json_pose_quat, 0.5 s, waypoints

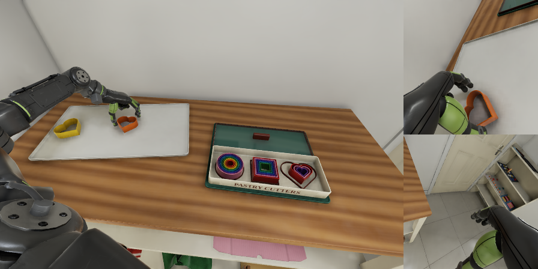R 328 -482 271, 1 0 -100, 87 -49 1, 96, tips 15 -12 123, 21 106 124, 4 106 125, -13 107 122, -28 104 102. L 449 596 47, -1 1 -100, -94 33 1, 79, tips 15 0 124, 24 -94 125, 6 -93 126, -10 -40 66, -21 -39 59. Base. Head 30 44. Camera 91 42 522, 62 36 -69, 50 -87 0
{"right": {"position": [0.328, -0.482, 0.271], "rotation": [0.003, 0.862, 0.507, 0.004], "gripper": 0.096, "thumb": [0.015, -0.012, 0.123], "index": [0.021, 0.106, 0.124], "middle": [0.004, 0.106, 0.125], "ring": [-0.013, 0.107, 0.122], "little": [-0.028, 0.104, 0.102]}, "left": {"position": [0.449, 0.596, 0.047], "rotation": [0.002, 0.580, -0.815, -0.005], "gripper": 0.079, "thumb": [0.015, 0.000, 0.124], "index": [0.024, -0.094, 0.125], "middle": [0.006, -0.093, 0.126], "ring": [-0.010, -0.040, 0.066], "little": [-0.021, -0.039, 0.059]}, "base": [0.000, 0.000, 0.000], "head": [0.522, 0.768]}

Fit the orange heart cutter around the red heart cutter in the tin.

{"left": {"position": [0.449, 0.596, 0.032], "rotation": [0.001, 0.580, -0.815, -0.005], "gripper": 0.068, "thumb": [0.015, -0.005, 0.125], "index": [0.024, -0.092, 0.126], "middle": [0.006, -0.091, 0.126], "little": [-0.021, -0.039, 0.060]}, "head": [0.523, 0.767]}
